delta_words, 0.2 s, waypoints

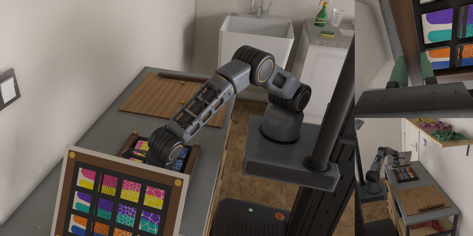R -47 668 639, -20 98 5, 24 0 97, 25. Base. Camera 737, 2 54 84, 100 -4 0

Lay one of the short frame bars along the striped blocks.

R down 7 near 5 tipaway 0 close 25 B500500500
